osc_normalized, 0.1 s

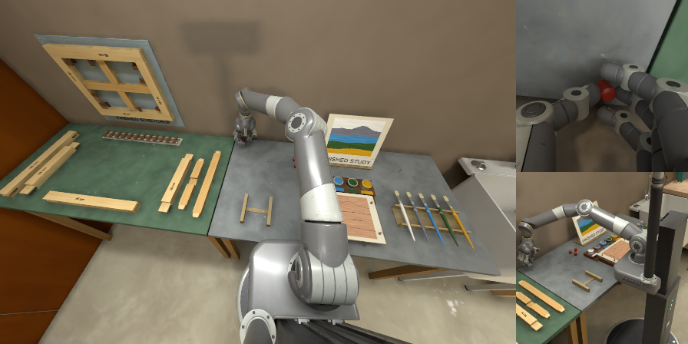R 778 251 50, 11 8 -99, -3 100 8, 16, tips 0 -14 173, 30 6 173, 0 25 180, -30 5 173. Base. Camera 13 159 776, 58 1 -81, 2 -100 0

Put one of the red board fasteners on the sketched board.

[-0.067, -0.061, 0.090, 0.000, -0.002, -0.014, 0.99, 0.000, -0.021, 0.007, 0.000, 0.012, 0.002, 0.000, 0.012, 0.003, 0.000, 0.012, 0.002, 0.000, 0.000, 0.000]
